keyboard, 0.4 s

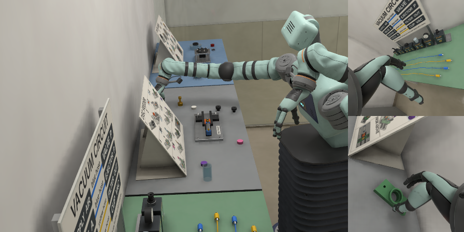R -139 871 1922, 0 100 0, -70 0 -71, 57, tips 12 4 105, 20 75 105, 5 74 105. L 276 582 1095, 0 100 0, 73 0 69, 81, tips 13 10 103, 18 -89 104, 3 -90 105. Base. Camera 922, -3 43 90, 100 7 0

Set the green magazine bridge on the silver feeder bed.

R> d1 f4
